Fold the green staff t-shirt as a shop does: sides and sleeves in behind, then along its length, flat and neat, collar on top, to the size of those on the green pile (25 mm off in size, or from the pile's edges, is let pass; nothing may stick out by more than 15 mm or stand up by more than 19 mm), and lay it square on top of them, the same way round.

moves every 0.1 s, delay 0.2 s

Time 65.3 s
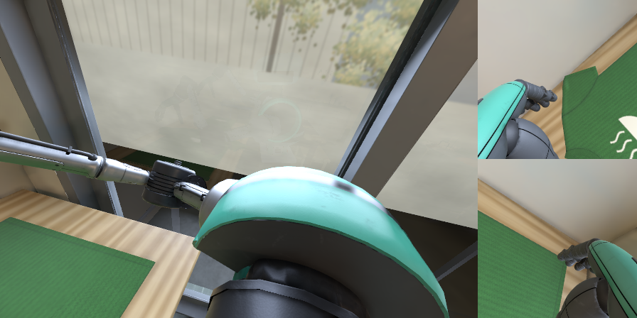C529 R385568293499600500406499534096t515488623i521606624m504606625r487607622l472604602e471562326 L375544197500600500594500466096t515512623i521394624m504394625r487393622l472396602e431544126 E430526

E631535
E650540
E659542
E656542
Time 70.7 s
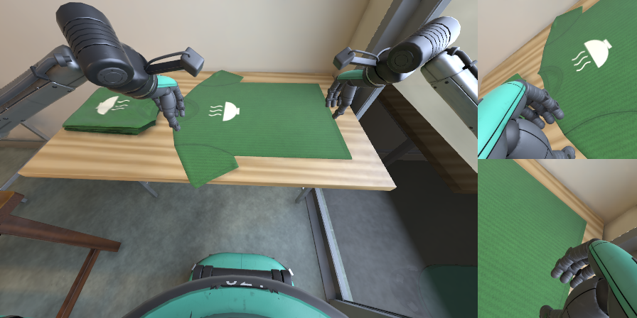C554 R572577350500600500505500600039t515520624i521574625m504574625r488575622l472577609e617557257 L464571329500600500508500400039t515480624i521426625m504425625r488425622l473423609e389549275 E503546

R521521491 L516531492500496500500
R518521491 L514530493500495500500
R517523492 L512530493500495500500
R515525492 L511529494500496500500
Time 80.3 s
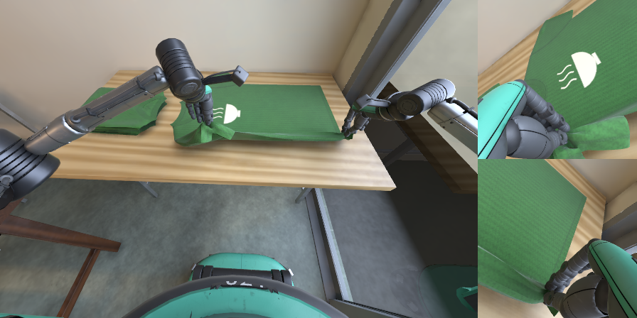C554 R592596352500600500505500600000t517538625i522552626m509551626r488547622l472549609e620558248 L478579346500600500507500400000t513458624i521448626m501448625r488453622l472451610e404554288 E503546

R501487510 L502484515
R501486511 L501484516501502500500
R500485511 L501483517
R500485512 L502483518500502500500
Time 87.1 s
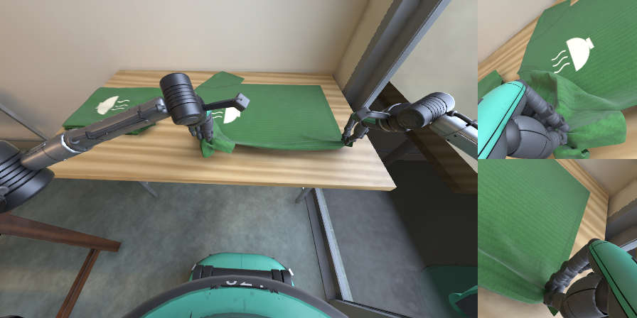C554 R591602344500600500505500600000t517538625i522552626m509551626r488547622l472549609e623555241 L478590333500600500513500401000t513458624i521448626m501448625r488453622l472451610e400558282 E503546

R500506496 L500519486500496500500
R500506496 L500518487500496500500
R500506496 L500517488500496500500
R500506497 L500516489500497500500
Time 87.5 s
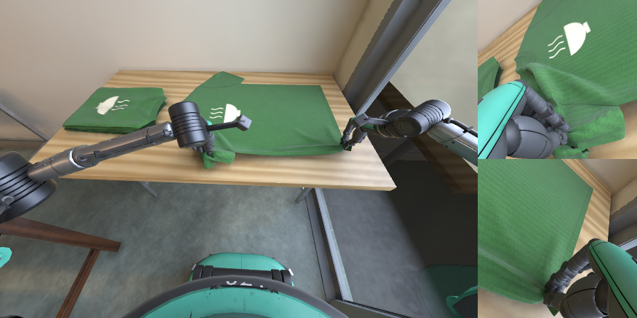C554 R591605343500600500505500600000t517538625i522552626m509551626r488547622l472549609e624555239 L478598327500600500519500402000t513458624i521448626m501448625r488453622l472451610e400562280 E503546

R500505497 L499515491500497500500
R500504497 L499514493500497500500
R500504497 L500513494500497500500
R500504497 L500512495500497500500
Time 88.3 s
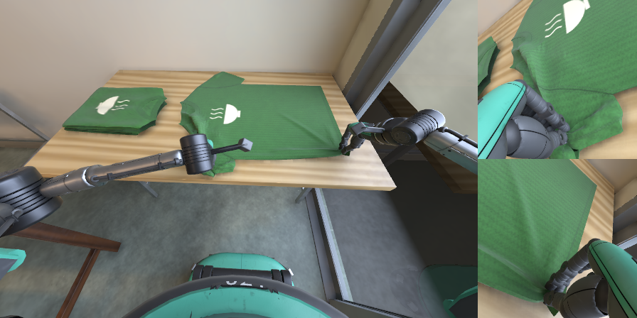C554 R591609341500600500505500600000t517538625i522552626m509551626r488547622l472549609e624554238 L478609321500600500526500404000t513458624i521448626m501448625r488453622l472451610e401567277 E503546

hold
hold
hold
hold
hold
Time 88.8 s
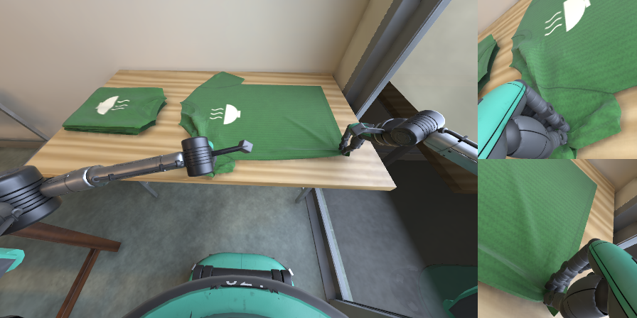C554 R591609340500600500505500600000t517538625i522552626m509551626r488547622l472549609e624554238 L478609321500600500527500404000t513458624i521448626m501448625r488453622l472451610e401567278 E503546

Ri497475488
Rt503536482i498481492m496492495r499504500l499504501 Lt506467482i498519491m503507495r499495500l499496500
Rt500509495i499500498m496507499r499516501l498516501 Lt503494496i500497500m502494499r499482502l498485501
Rt498484499i500517499m498520500r500524500l499524501 Lt502518500i500483500m502485500r499473502l499477501
Rt499478500i501520500m499517500r500520500l501523499 Lt502524501i500479499m501484500r500482500l501478500
Rt499475500i501522498m499517500r501509499l502513498 Lt502527501i499480498m501482500r501492498l502487499
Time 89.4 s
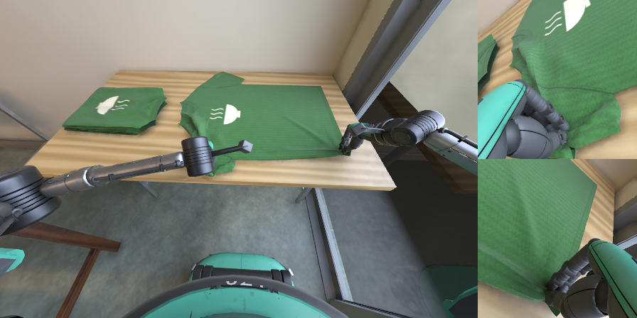C554 R591609340500600500505500600003t516539623i520557626m505559625r487561623l470563611e624554238 L478609321500600500527500404001t514458623i521443627m503441625r486437624l470438611e401567278 E503546

Rt500489500i500510499m499508500r501506499 Lt500512500i500490499m501490500r501495498l502494499
Rt500498500i500502499m500504500l501502500 Lt500503500i500498500r501496499
Rr500503500
Lr500499500
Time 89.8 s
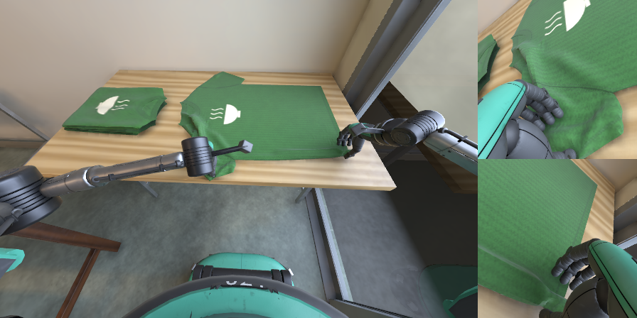C554 R591609340500600500505500600042t515518624i521576625m504574625r488574621l472576609e624554238 L478609321500600500527500404042t515482624i521425625m504425625r487426622l473424610e401567277 E503546

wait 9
R500496500 L500495500
R500492500 L500489500500501500500
R500488501 L499483501
R499486501 L498480502500502500500
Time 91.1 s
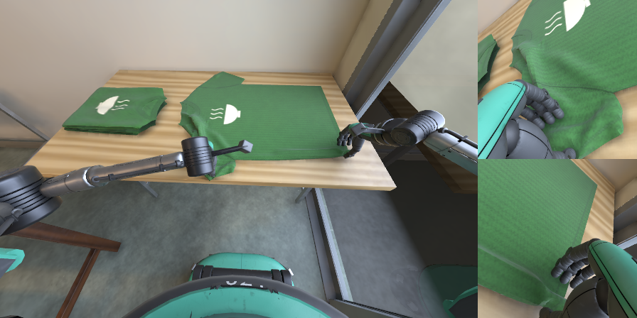C554 R591608340500600500505500600040t515519624i521575625m504574625r488574622l473577610e624554238 L478608321500600500527500404040t515481625i521426625m504425625r488425622l473424610e400566278 E503546

R500484501 L498479503500502500500
R500483502 L497480504500502500500
R500483502 L496482504500503500500
R500484503 L494483505500504500500
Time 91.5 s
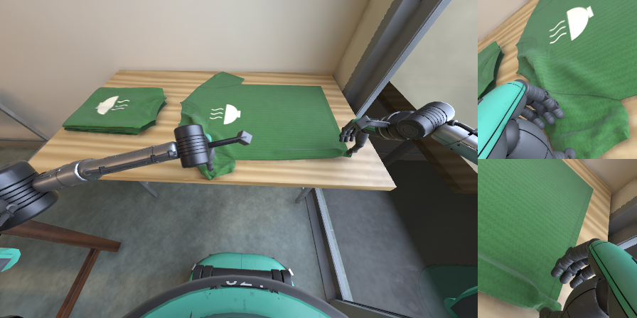C554 R591602341500600500505500600040t515519624i521575625m504574625r488574622l473577610e625552238 L477600322500600500524500403040t515481625i521426625m504425625r488425622l473424610e400563279 E503546

R500484505 L491483506500504500500
R500484507 L488483507500504500500
R500484509 L485484509500504500500
R501485511 L483484510500505500500
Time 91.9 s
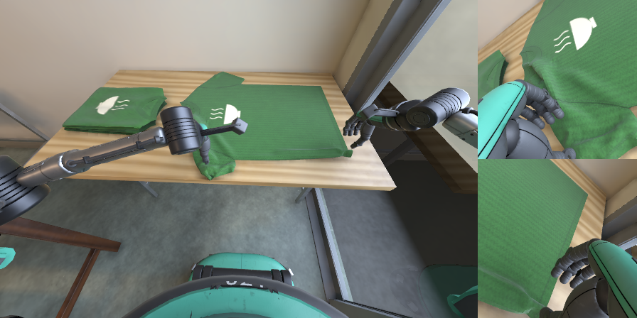C554 R591596343500600500505500600040t515519624i521575625m504574625r488574622l473577610e624552240 L474593325500600500519500402040t515481625i521426625m504425625r488425622l473424610e396560278 E503546

R501485514 L481485511500505500500
R501486516 L479486511500505500500e482482487
R501487517 L476489512500506500500
R501488518 L474490513500506500500
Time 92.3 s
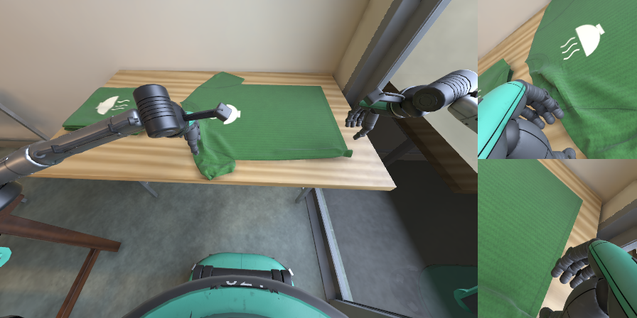C554 R592589348500600500505500600040t515519624i521575625m504574625r488574622l473577610e622555246 L467587329500600500512500401040t515481625i521426625m504425625r488425622l473424610e390554274 E503546

R501490518 L474492513500506500500
R501491519 L474493513500505500500
R502492519 L475495513500505500500
R501493518 L476496512500505500500
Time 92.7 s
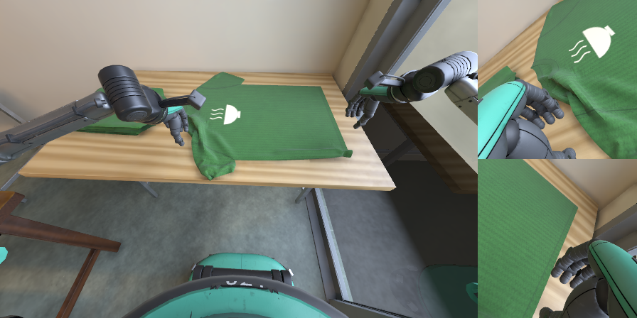C554 R592585355500600500505500600040t515519624i521575625m504574625r488574622l473577610e618557254 L457584334500600500504500400040t515481625i521426625m504425625r488425622l473424610e383548266 E503546

R501495515 L479498510500505500500
R501496513 L482499509500504500500
R501497508 L488499506
hold
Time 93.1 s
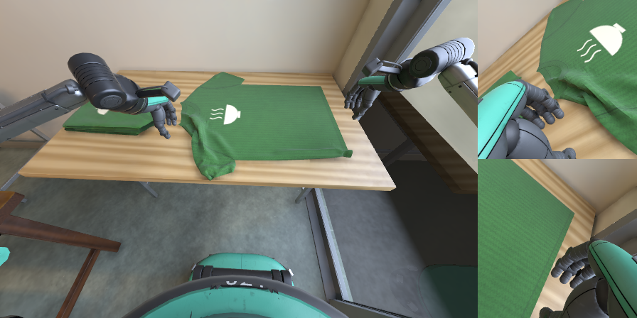C554 R593583362500600500505500600040t515519624i521575625m504574625r488574622l473577610e615558260 L448582339500600500497500400040t515481625i521426625m504425625r488425622l473424610e379544261 E503546

hold
R500500500
hold
hold
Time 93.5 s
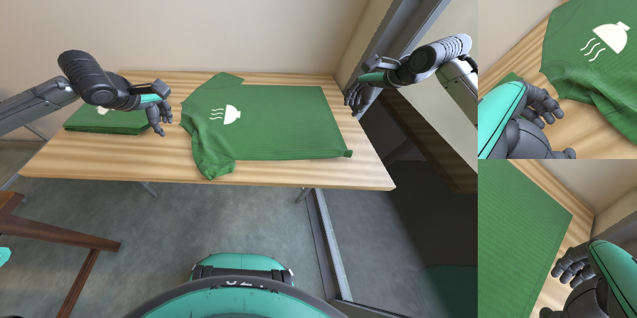C554 R593582364500600500505500600040t515519624i521575625m504574625r488574622l473577610e614558261 L445582340500600500496500400040t515481625i521426625m504425625r488425622l473424610e379544260 E503546

L500502504499504500500
L500504509498508500500
L500506512497512500500
L500506514496513500500
L501507515496514501500
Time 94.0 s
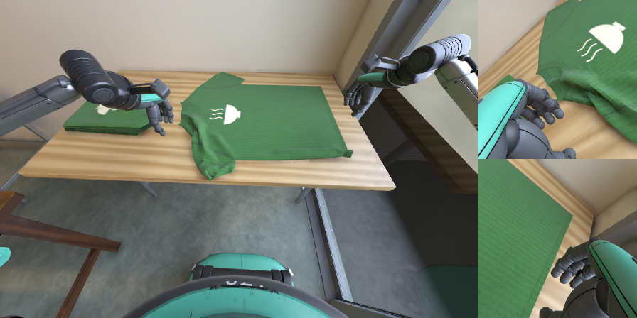C554 R593582364500600500505500600040t515519624i521575625m504574625r488574622l473577610e614558261 L446583342499600498489498401040t515481625i521426625m504425625r488425622l473424610e380545262 E503546

L501507516496515501500
L501508516496516501500
L501509516496516501500
L501511516496516502500
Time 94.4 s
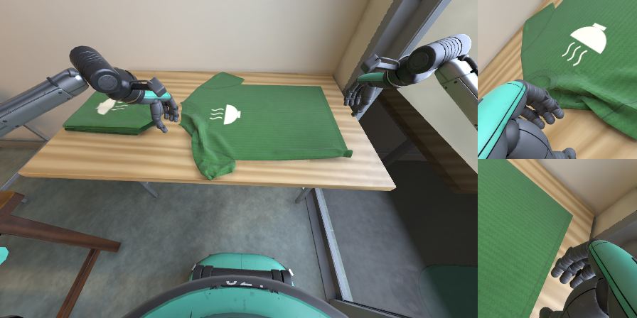C554 R593582364500600500505500600040t515519624i521575625m504574625r488574622l473577610e614558261 L446586348497600492468492406040t515481625i521426625m504425625r488425622l473424610e383547267 E503546

L501511516496515502500
L501510515497515502500
L501511514497514502500
L500512512498513502500
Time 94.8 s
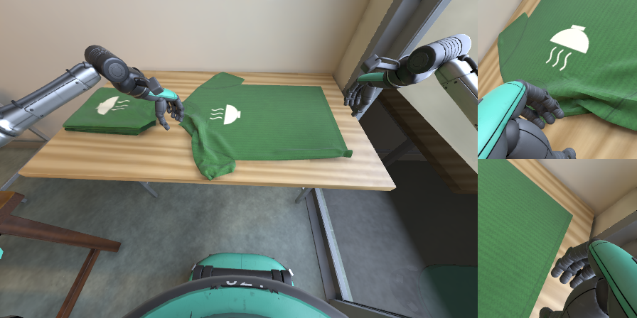C554 R593582364500600500505500600040t515519624i521575625m504574625r488574622l473577610e614558261 L446591355493599487449485416040t515481625i521426625m504425625r488425622l473424610e388550274 E503546

L500512511498511502500
L500512509499509502500
L501512507499508502500
L501512505499506501500e506501506
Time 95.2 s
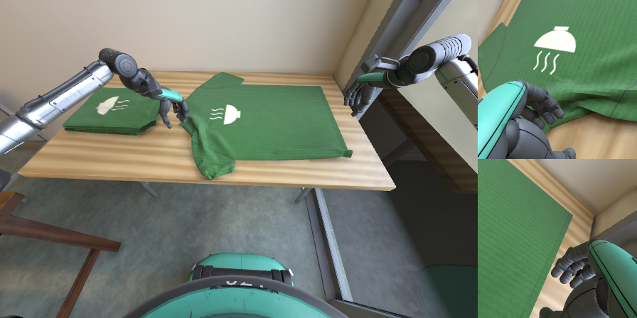C554 R593582364500600500505500600040t515519624i521575625m504574625r488574622l473577610e614558261 L446596360487598485435481427040t515481625i521426625m504425625r488425622l473424610e393552279 E503546

L500512503
L500512502500502500500
L500511501
L500511501500502500500
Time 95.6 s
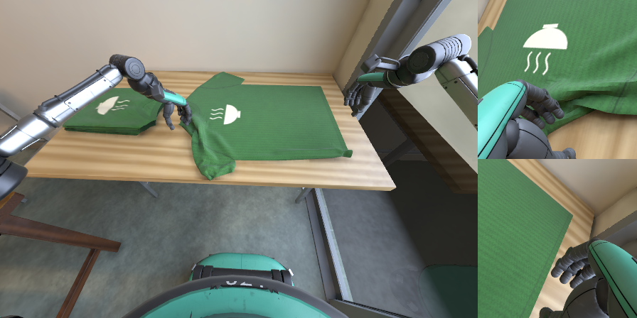C554 R593582364500600500505500600040t515519624i521575625m504574625r488574622l473577610e614558261 L446601362485598485430479431040t515481625i521426625m504425625r488425622l473424610e395553280 E503546

L500511501
L501511501500501500500
L501510500
L500509500
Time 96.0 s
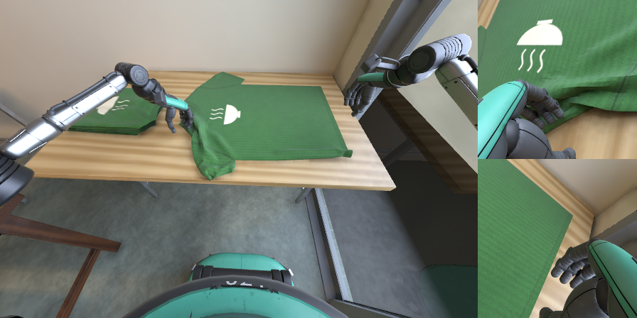C554 R593582364500600500505500600040t515519624i521575625m504574625r488574622l473577610e614558261 L446605362485598485429479433040t515481625i521426625m504425625r488425622l473424610e396555281 E503546

L500508500501501500500
L500507500
L500506500
L500503500
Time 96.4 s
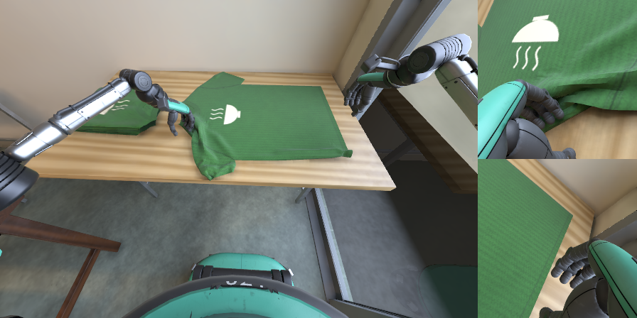C554 R593582364500600500505500600040t515519624i521575625m504574625r488574622l473577610e614558261 L447609363485598486428479434040t515481625i521426625m504425625r488425622l473424610e397556280 E503546

hold
hold
hold
L498501499499501500500
L496501499499502500500i500499500m500501501
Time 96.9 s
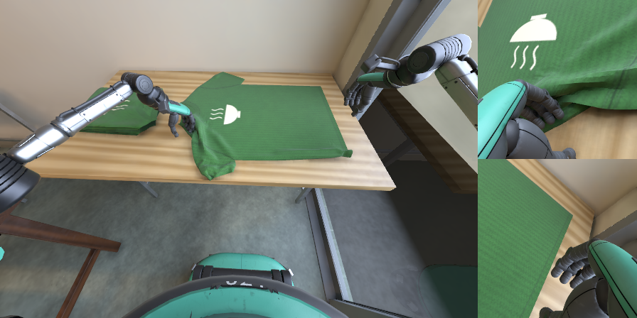C554 R593582364500600500505500600040t515519624i521575625m504574625r488574622l473577610e614558261 L447610363485598487428480434040t515481625i521426625m504425625r488425622l473424610e397556280 E503546

L494501499500503501500
L492501499500504501500m499501500
L491501499500505500500
L490501500500505500500
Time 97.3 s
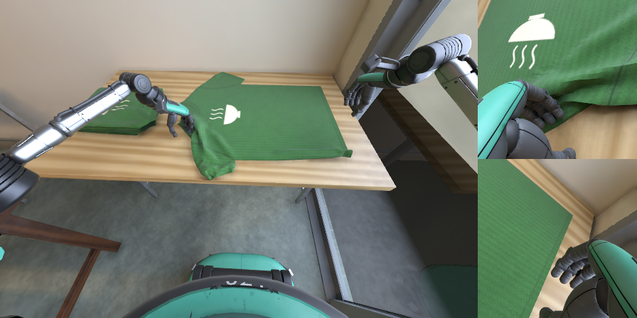C554 R593582364500600500505500600040t515519624i521575625m504574625r488574622l473577610e614558261 L445610362484598487425479437040t515481625i521426625m504426626r488425622l473424610e396556280 E503546

L489501500500505500500m500499500
L489501499499505500500
L489501499499506500500
L489501499500506501500
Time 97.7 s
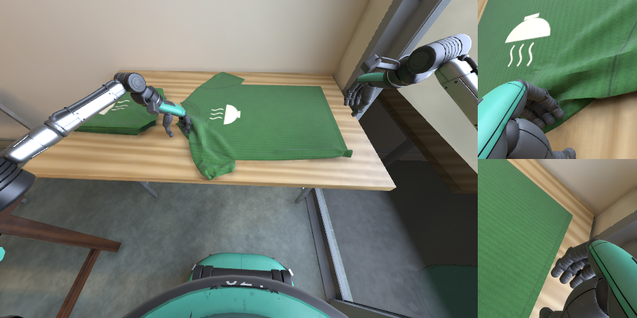C554 R593582364500600500505500600040t515519624i521575625m504574625r488574622l473577610e614558261 L441610362484598488421480443040t515481625i521426625m504426625r488425622l473424610e395556279 E503546

L489501499500506501500
L489501499500506500500
L489501499500506500500
L489501499500505501500
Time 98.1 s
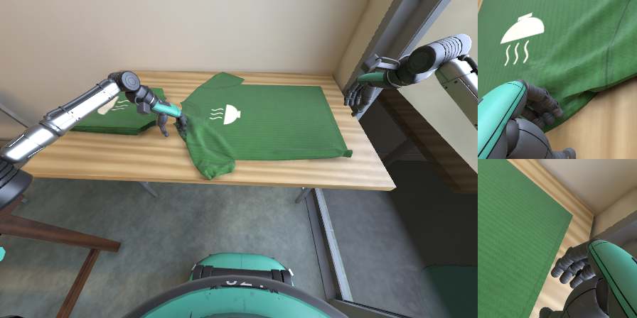C554 R593582364500600500505500600040t515519624i521575625m504574625r488574622l473577610e614558261 L437610362483598490416480450040t515481625i521426625m504426625r488425622l473424610e395556279 E503546

L491501499499504501500i499501501
L492501500499504500500m501500501
L493501500500504500500
L493501500500503501500
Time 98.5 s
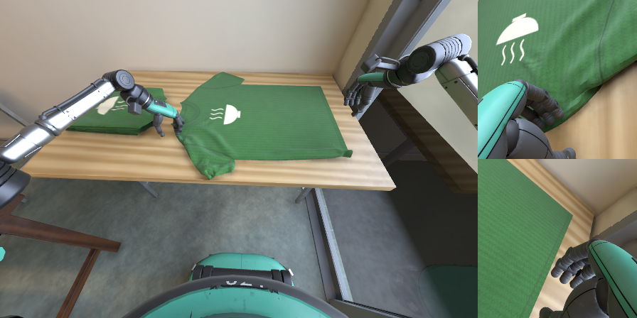C554 R593582364500600500505500600040t515519624i521575625m504574625r488574622l473577610e614558261 L433610362482598490413480455040t515481625i521426626m504426625r488425622l473424610e395555279 E503546

L495501499500502501500
Li501500499m500500499
L499502500m499500499
hold
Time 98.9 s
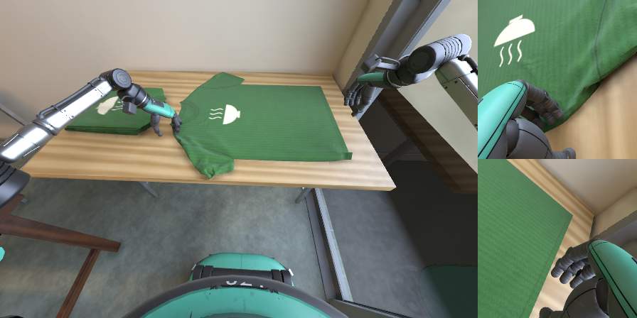C554 R593582364500600500505500600040t515519624i521575625m504574625r488574622l473577610e614558261 L432610362481598492412480458040t515481625i520426626m505426626r488425622l473424610e394555279 E503546

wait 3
R500501499t500503500i500499500m500497500r500498500l500499500 L499498500500499500500t500497500i500502500m500502500r500503500l500501500
R500502499t500504500m500499500l500497500 L499496499t500495499i500501500m500501500r500505500l500505500
R500503498t501513498i500495500m500497499r500498500 L500493499500498499500t501488498i500505500m500503500r500505500
R501503498t500501500i500498500m500499500 L501492500500498499500t500499500i499500500m501500500r500501500l500502500
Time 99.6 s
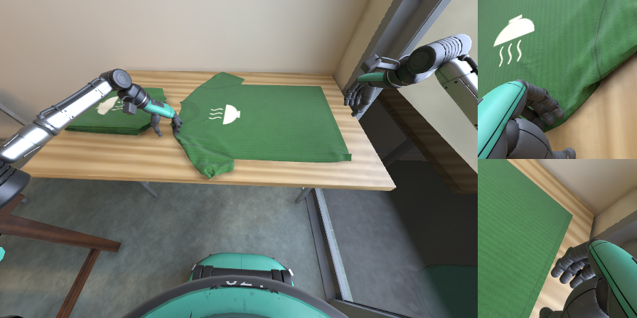C554 R593583363500600500505500600038t515520624i521574625m504573625r488573622l473577610e614558260 L432610362481598491412479457038t515479625i521427625m504427625r488427622l473424610e394555278 E503546

R501504497t500507499i500497500m500497500 L501491500500497499500t500493499i500504500m500502500r500503500l500503500
R501505497t499495501i500500501m500500501 L500491500501496499500t499505501i500499500m500500501r500498500l500498500
R500505497 L500491500501495499500
R500505497t500495501i500501500m500501500 L501492499501495499500
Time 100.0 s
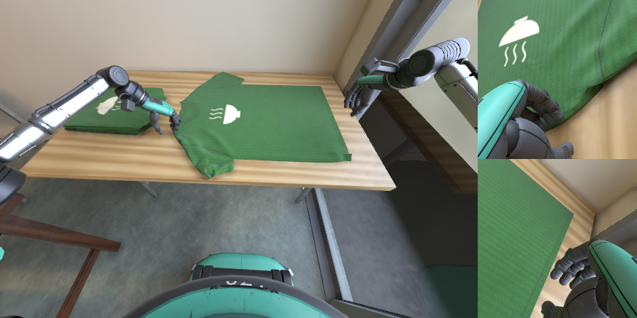C554 R593584362500600500505500600028t515527624i521571625m504571625r488572622l473574610e615559259 L432607362483598491413481454028t516472624i521430625m504429625r488431622l473429610e393554278 E503546

R500505497 L502492499501494499500
R501506497 L501493500501493498500m500500499e495495496
R500506497 L502493500501491498500e494495496
R500506497e503498495 L503493500501490498500
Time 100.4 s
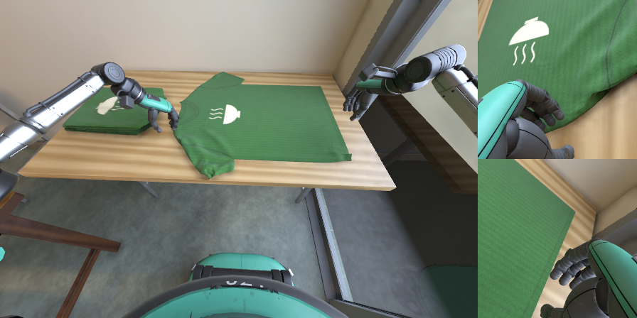C554 R593587361500600500505500600034t515523625i521571625m504571625r488572622l473574610e615559258 L433604362485598491417483447034t515477624i521428625m504428626r488428622l473426610e391553276 E503546

R500507496 L505494499502488498500
R501506496 L506493500503487497500
R501508496 L506495499503485497500
R501507497 L506496500503485497500
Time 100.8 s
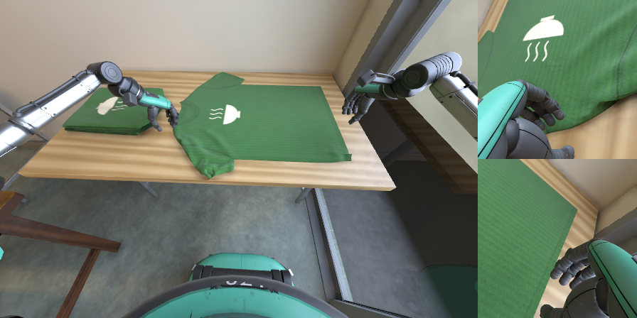C554 R593589360500600500505500600034t515522625i521572625m504571625r488572622l473574610e617559256 L434601362490599491426486435034t515477624i521428625m504428625r488428622l473426610e389552273 E503546

R500507496 L506497500503485498500
R500507496 L505497500503485498500
R501506496 L505498499502486498500
R501507496 L505500499502487499500
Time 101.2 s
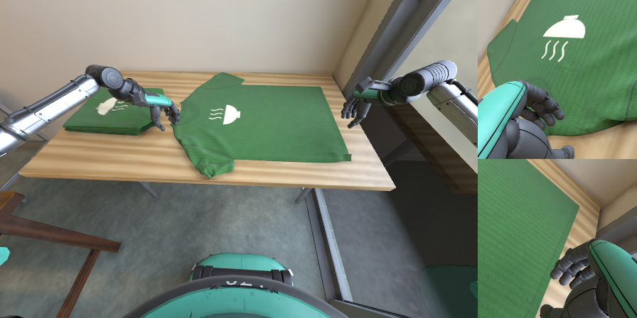C554 R593593359500600500505500600034t515522625i521572625m504571625r488572622l473574610e617560254 L437600362495600494441492420034t515477624i521428625m504428625r488428622l473426610e387552270 E503546

R500507496 L504500500502487499500
R500507496 L504500500502488499500
R500506497 L504500500502488499500
R500506497 L504501500501488500500
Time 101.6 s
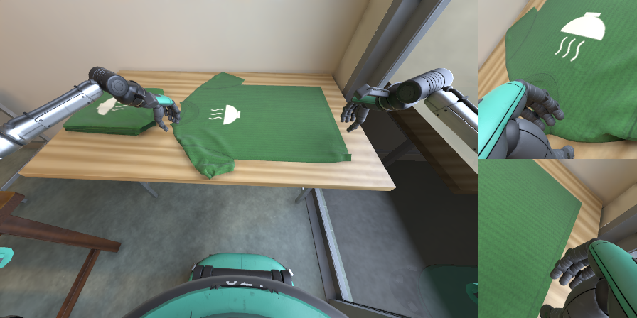C554 R594595357500600500505500600034t515522625i521572625m504571625r488572622l473574610e618560252 L439600362498600496457495410034t515477624i521428625m504428625r488428622l473426610e386552269 E503546

R500506497 L504502500501489500500
R501506496 L504502500502490500500
R501506496 L503502500502490500500
R501505497 L502501500501491499500
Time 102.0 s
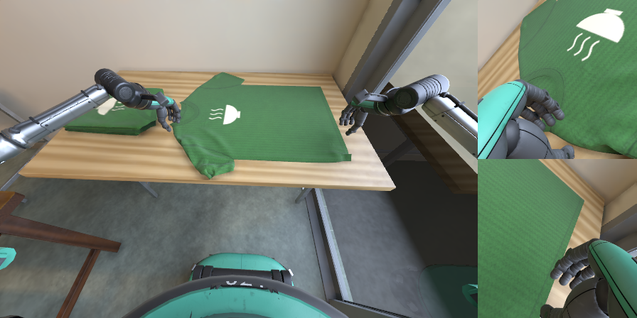C554 R594598356500600500505500600034t515522625i521572625m504571625r488572622l473574610e618560251 L441600362499600498472497404034t515477624i521428625m504428625r488428622l473426610e386553269 E503546

R500505497 L502502500501491499500
R500505497 L502502500501492500500
R500505498 L502503499501493500500
R500504498 L502503499500494500500
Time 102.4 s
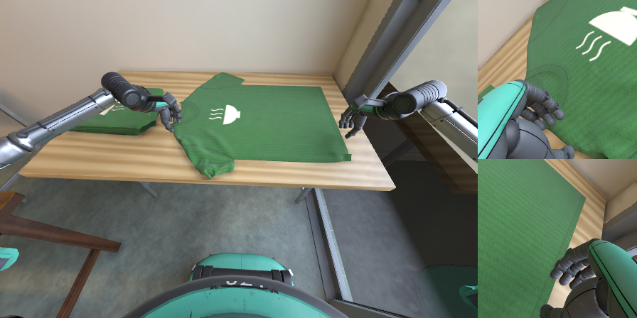C554 R594601355500600500505500600034t515522625i521572625m504571625r488572622l473574610e619560249 L442601362500600500485500401034t515477624i521428625m504428625r488428622l473426610e387554269 E503546

R500503498 L502503500500494500500
R500502498 L502502500500495500500
hold
L500500500
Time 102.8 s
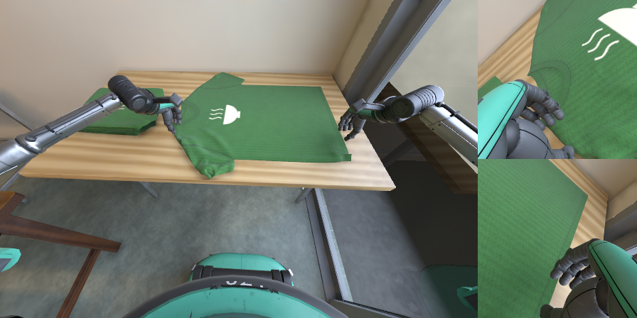C554 R594602354500600500505500600034t515522625i521572625m504571625r488572622l473574610e619560248 L442602362500600500494500400034t515477624i521428625m504428625r488428622l473426610e388555270 E503546

R500500500
hold
L500500500
R500501500 L500502500500499500500
R500503500 L500504500500498501500
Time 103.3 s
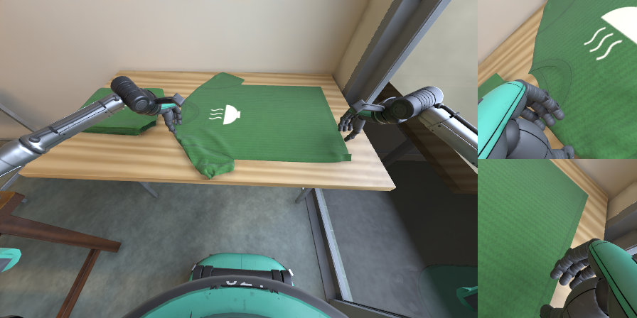C554 R594603354500600500505500600034t515522625i521572625m504571625r488572622l473574610e619560248 L443603362500600500495500400034t515477624i521428625m504428625r488428622l473426610e388555270 E503546

R500505500 L501505500500497501500
R500506500 L502506500500496500500
R500507500 L501507499500496500500
R499508499 L501508499500496500500
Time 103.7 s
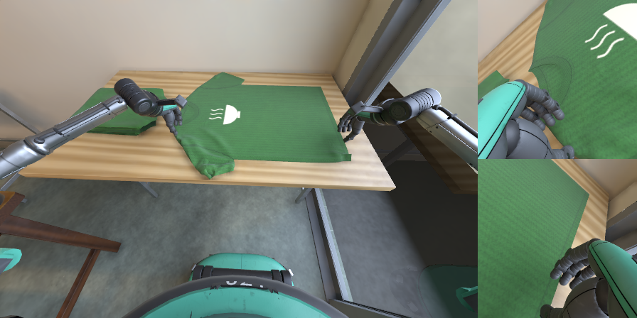C554 R594604354500600500505500600034t515522625i521572625m504571625r488572622l473574610e619561248 L443605362500600500499500400034t515477624i521428625m504428625r488428622l473426610e389556271 E503546

R499508499 L501508500501496500500
R499508500 L502509500500496500500
R500508501 L501508500500496500500e502501503
R500508500 L501508500500496500500
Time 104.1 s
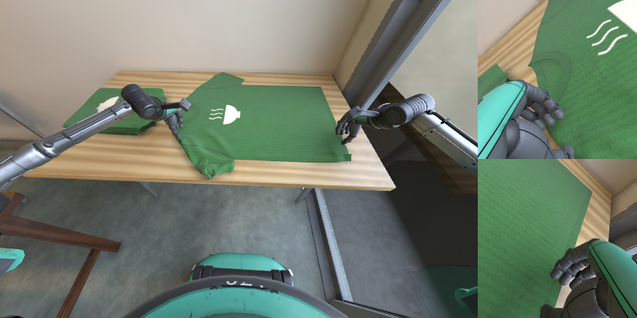C554 R594608354500600500505500600034t515522625i521572625m504571625r488572622l473574610e618562248 L443608362500600500505500400034t515477624i521428625m504428625r488428622l473426610e390558271 E503546

R500507500 L501507500500496500500
R500506500 L501507500500496500500
R500505500 L501506500500497500500
R500504500 L501505500500497500500
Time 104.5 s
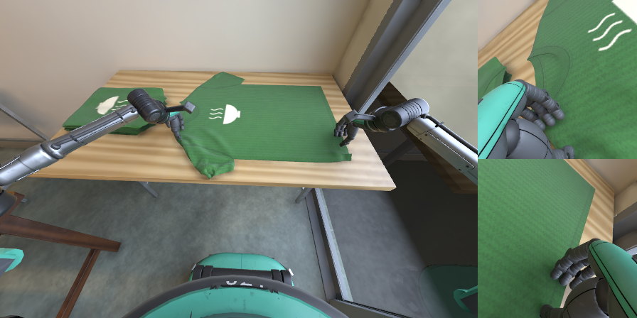C554 R594611354500600500505500600034t515522625i521572625m504571625r488572622l473574610e618563248 L444611362500600500511500401034t515477624i521428625m504428625r488428622l473426610e391559272 E503546

hold
hold
Lt501501500
hold
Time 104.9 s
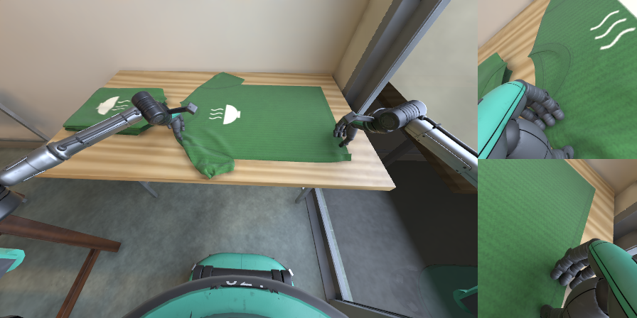C554 R594611354500600500505500600034t515522625i521571625m504571625r488572622l473574610e618563248 L444612362500600500513500401034t514477624i521428625m504428625r488428622l473426610e391559272 E503546

Rt500504500i500498501m500498501r500497500l500499500 Lt501498500i500502500m500502500r500503500l500502500
Rt500506500i500496500m500496500r500495500l500496500 Lt501496500i500504500m500504500r500505500l500504500
Ri500495500m500495500r500495500 Lr500505500
R500504499t500506500i500494500m500495500r500495500l500496500 Lt500496500i500504500m500504500r500505500l500505500
Rt500505500i500495500m500495500r500495500l500495500 Lt500496500i500504500m500504500r500505500l500505500
Rt500505500i500494500m500495500r500495500l500495500 Lt500496500i500504500m500504500r500505500l500506500
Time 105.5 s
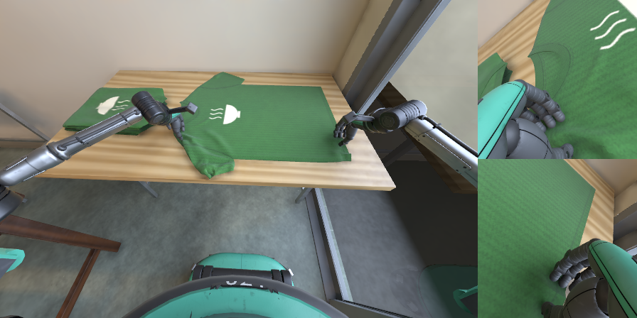C554 R594611354500600501505499600025t515527625i521567626m504566625r488567622l472570610e618563248 L444612362500600500513500401027t515474624i521432625m504432625r488434622l473431610e391560272 E503546

Rt500506500i500494500m500495500r500495500l500494500 Lt500496500i500504500m500504500r500505500l500506500
Rt500506500i500494500m500495500r500495500l500494500 Lt500496500i500504500m500504500r500505500l500506500
Rt500507499i500493499m500495500r500495500l500494500 Lt500496500i500504500m500504500r500505500l500506500
Rt500507499i500492499m500495500r500495500l500494500 Lt500495500i500505500m500504500r500505500l500506499
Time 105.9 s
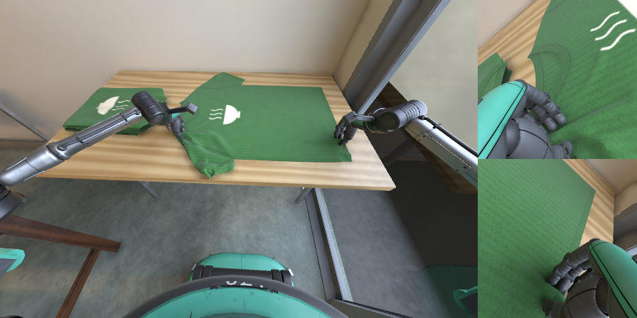C554 R594611354500600501505499600014t515531625i521561626m504561625r488560622l472563610e618563248 L444612363500600500513500401019t515470624i521436625m504437625r488440622l472438610e391560272 E503546

Rt500507499i500493499m500495500r500495500l500494500 Lt500495500i500505500m500504500r500505500l500506499
Ri500494500m500495500r500495500l500494499 Lt500495500i500505500m500505500r500506500l500506500
Rt500506500i500494500m500495500r500494500l500494499 Lt500495500i500505500m500505500r500506500
Rt500506500i500494500m500495500r500494500l501494500 Lt500494500i500505500m500505500r500506500l500505500
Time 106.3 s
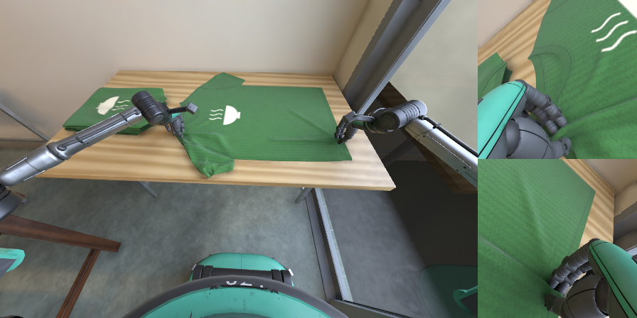C554 R594611354500600501505499600003t515537625i521555626m504555626r488554622l472556610e618563248 L444612363500600500513500401010t515466625i521441626m504441625r487446622l472446609e391560272 E503546

Rt500507499i500493498m500494499r500494500l501495500 Lt500493500i500506500m500505500r500505499
Rt500505498i499495498m500498499 Lt500492499i500506500m500505500
Rt502521493i498488496m500494497 Lt500491499i500507499m500506500
Rt504536483i497480491m501490494 Lt500495499i500508498m500506500
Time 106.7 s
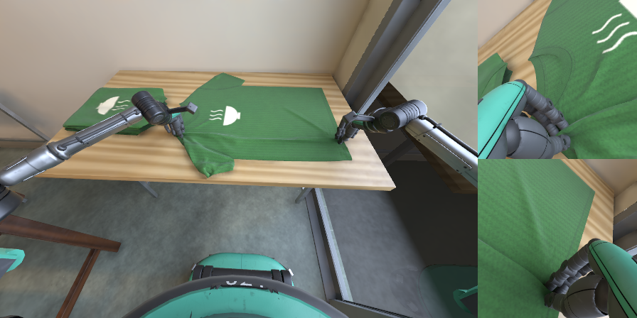C554 R594611355500600501505499600001t515537626i522553626m504553626r487547622l473549609e618563248 L444611363500600500513500401002t515463626i521446627m504446626r487452622l472451609e391559273 E503546

Rt507546473i497473486m501487492 Lm500507499
Lt502478492i498513495m501506496
Rm501486493 Lt504461482i497520491m501510494
Lt507451472i497526487m501513492
Li497527486
